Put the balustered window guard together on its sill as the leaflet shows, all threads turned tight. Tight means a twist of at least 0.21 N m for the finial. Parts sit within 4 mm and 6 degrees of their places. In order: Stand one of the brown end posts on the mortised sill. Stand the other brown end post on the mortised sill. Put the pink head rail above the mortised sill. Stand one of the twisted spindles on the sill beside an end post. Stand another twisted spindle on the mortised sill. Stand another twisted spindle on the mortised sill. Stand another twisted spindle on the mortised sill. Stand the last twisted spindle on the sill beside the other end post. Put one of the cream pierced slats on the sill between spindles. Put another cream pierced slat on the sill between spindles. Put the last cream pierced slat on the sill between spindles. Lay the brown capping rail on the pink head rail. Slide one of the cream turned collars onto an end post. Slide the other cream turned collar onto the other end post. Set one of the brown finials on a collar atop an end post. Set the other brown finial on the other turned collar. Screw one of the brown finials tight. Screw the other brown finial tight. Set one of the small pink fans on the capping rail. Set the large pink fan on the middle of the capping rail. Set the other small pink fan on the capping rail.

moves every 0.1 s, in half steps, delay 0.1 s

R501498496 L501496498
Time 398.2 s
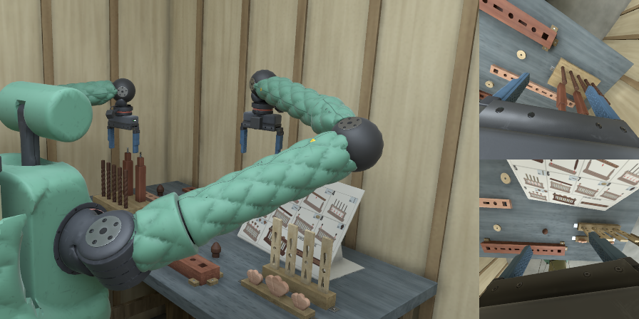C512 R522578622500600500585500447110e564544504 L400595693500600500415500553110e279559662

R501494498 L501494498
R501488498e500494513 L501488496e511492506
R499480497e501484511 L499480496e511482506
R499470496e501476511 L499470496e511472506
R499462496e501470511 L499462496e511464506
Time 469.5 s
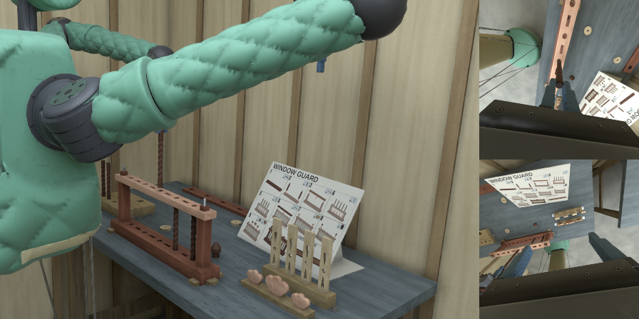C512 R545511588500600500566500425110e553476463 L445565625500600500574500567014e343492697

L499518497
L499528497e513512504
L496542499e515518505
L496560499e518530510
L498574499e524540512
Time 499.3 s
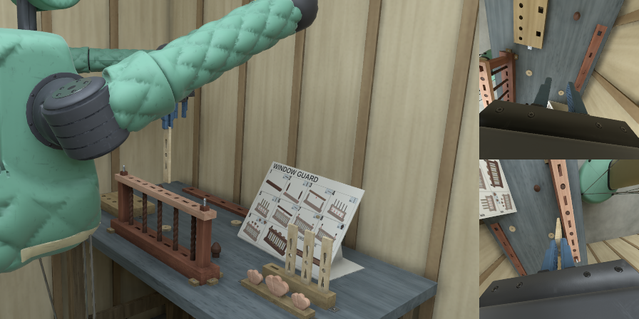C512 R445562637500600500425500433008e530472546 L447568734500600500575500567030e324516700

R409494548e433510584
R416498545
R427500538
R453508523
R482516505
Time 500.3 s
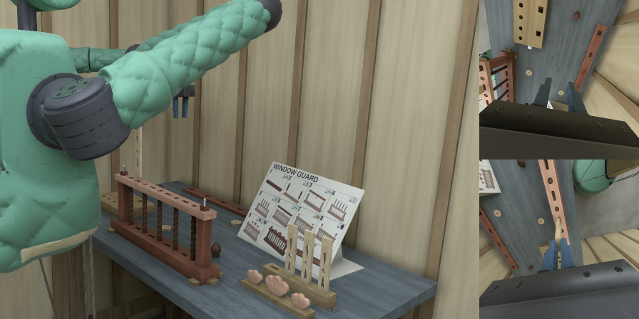C512 R422564650500600500425500433008e511473568 L447568734500600500575500567030e325516700

hold
R499504496
R500510494
R500514494
R499516496
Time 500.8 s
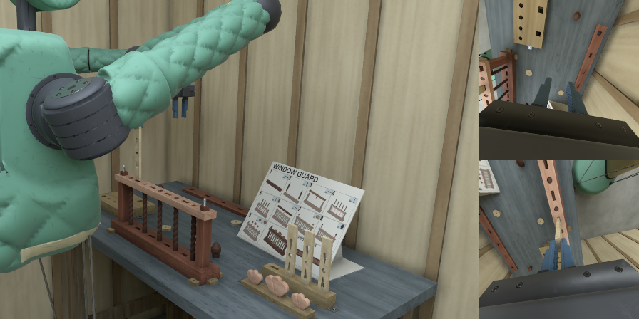C512 R422567650500600500425500433008e511474568 L447568734500600500575500567030e325516700

R499528497
R499542497
R499560496
R501572496e497546530
R501580496e494550532
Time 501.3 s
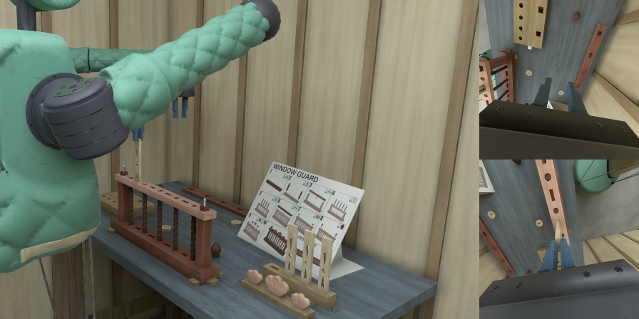C512 R422579650500600500425500433008e512478571 L447568734500600500575500567030e324516700

R499582496e494554532
R499582496500500500500e494558532
R501578498e495556530
R499570496e493552527
R499556496e495546523
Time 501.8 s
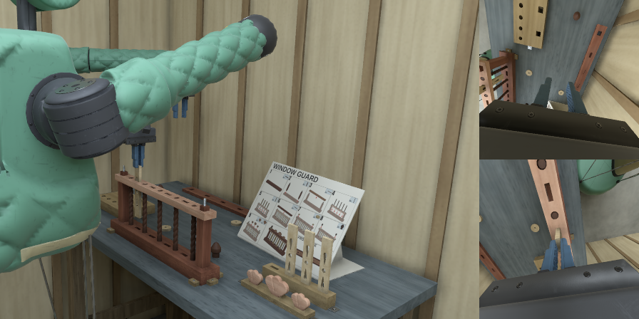C512 R422601650500600499425500433008e510489578 L447568734500600500575500567030e324516700

R499536496e496538518
R501522496e496528513
R499514497
R499510497
hold
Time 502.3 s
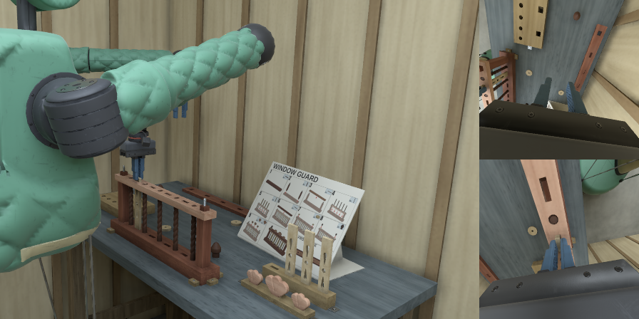C512 R422610650500600500425500433008e510495580 L447568734500600500575500567030e324516700

hold
hold
R499498496500500500515
hold
hold
R501496498
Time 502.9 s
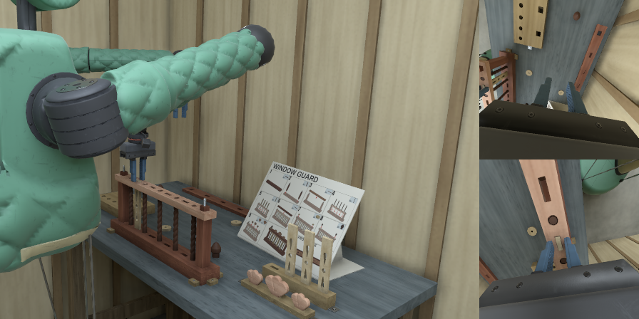C512 R422611650500600500425500433023e510495581 L447568734500600500575500567030e324516700

R501490498
R501478496
R515472486
R538470472
R564478458
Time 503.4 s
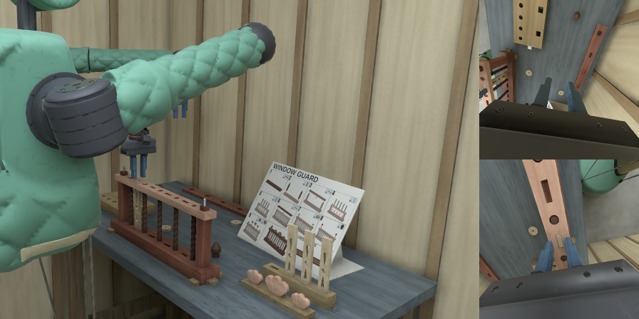C512 R423608649500600499425500433023e511493579 L447568734500600500575500567030e325515700

R582490447
R590498441e564500439
R590500441e561498435
R588498442e559502433
R586498441e559506428
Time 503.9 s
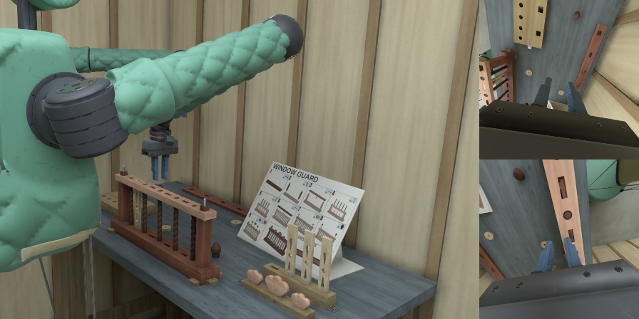C512 R445605636500600500425500433023e527489561 L447568734500600500575500567030e324515700

R588498442e557506426
R590498443e554506423
R592498441e550508422
R589500440e547510420
R590502441e545512418
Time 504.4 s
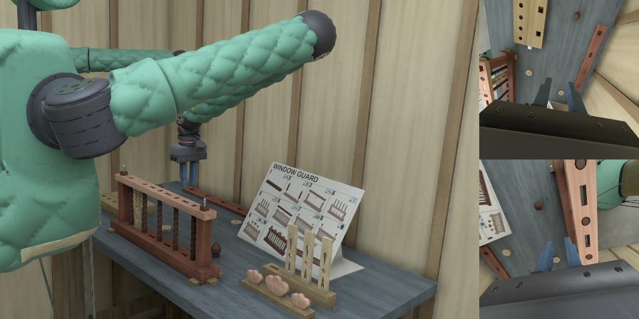C512 R469605621500600500425500433023e543488539 L447568734500600500575500567030e324516700

R588502442e541514419
R588502442e536514419
R590502443e536516413
R590504441e532516414
R588504442e526516418
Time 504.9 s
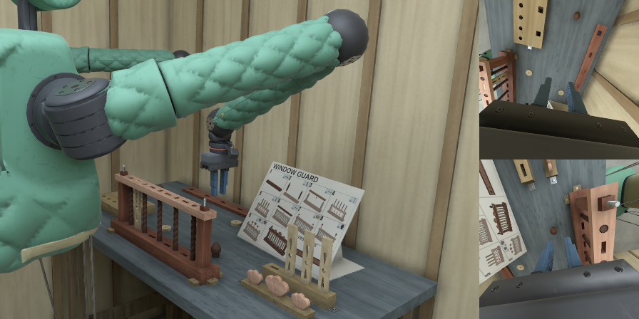C512 R494607606500600500425500433023e554489513 L447568734500600500575500567030e324516700

R588504442e522518419
R588504442e527542410
R590504441e530562400
R590504441e520550410
R588504442e514544412
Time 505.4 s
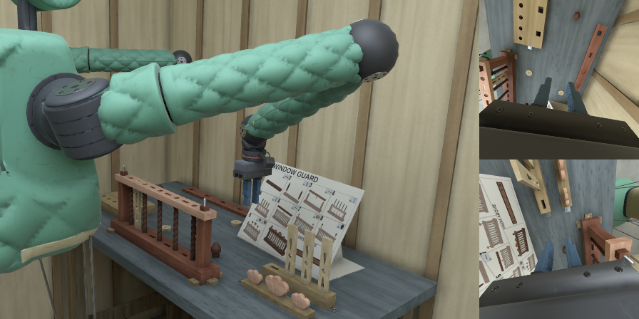C512 R518608590500600500425500433023e561497485 L447568734500600500575500567030e324516700

R587502444e511554413
R585506445e506544422
R575510450e501526446
R553516465e501520471
R527522481e503518497
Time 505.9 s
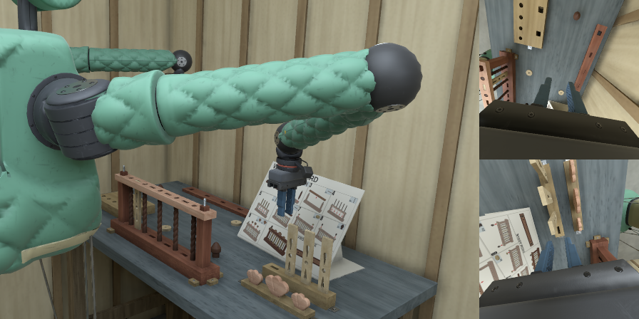C512 R541611576500600500425500433023e562507460 L447568734500600500575500567030e324516700

R506518494e505512512
R501508498e504506514
hold
hold
hold
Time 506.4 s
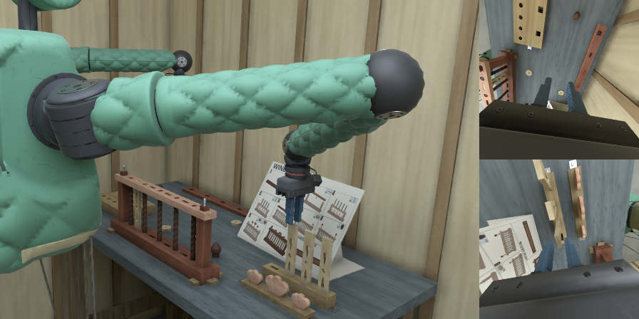C512 R545614574500600500425500433023e563509458 L447568734500600500575500567030e324516700

hold
R501506498
R502512501502500501500
R503514499
R501514496
